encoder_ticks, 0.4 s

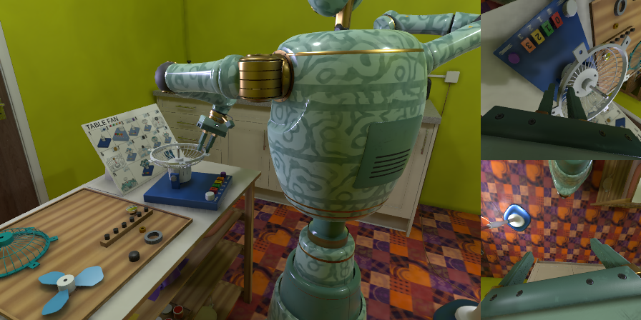R joints 49 117 -26 137 -96 110 -151, 235 -400 401, 0 0 -100, 57 82 1, 110. L joints 91 31 -110 96 114 -116 108, 458 240 162, -1 46 -89, -1 89 46, 23. Torso joints 398. Base. Camera -585 618 573, 82 -42 -38, -46 -89 0
2611,3384,1757,3602,952,3304,334,110,3087,2401,796,3145,3341,724,3275,23,398,0,0,2048

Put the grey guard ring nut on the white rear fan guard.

2611,3384,1759,3603,953,3305,335,110,3174,2414,787,3224,3442,695,3335,66,398,0,0,2048
